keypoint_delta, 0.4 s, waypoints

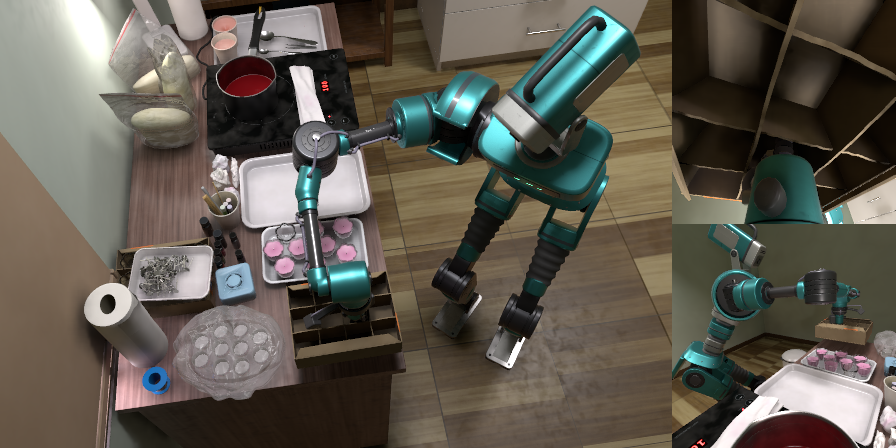R -26 1163 496, 0 100 -1, -66 1 75, 0. Camera 1221, -5 84 54, 100 6 0

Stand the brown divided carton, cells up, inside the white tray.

R459476656500501501500500501
